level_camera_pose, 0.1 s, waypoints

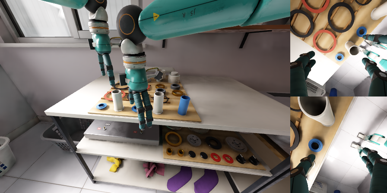R -25 207 263, 1 100 -1, 40 -1 -92, 119, tips 0 -68 145, 12 68 147, -12 68 147. L -150 126 385, -1 100 1, 47 1 -88, 119, tips 0 69 145, 12 -67 147, -12 -67 147. Base. Head 0 30. Camera 269, 0 50 87, 100 0 0
R494552316501600499540499408119t500500500i500500500m500500500 L463532346499600501547501412119t500500500i500500500m500500500 B500500500 E500500

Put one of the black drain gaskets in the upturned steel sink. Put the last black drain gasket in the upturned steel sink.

R494551316500600499541499409119 B530513489 E499499
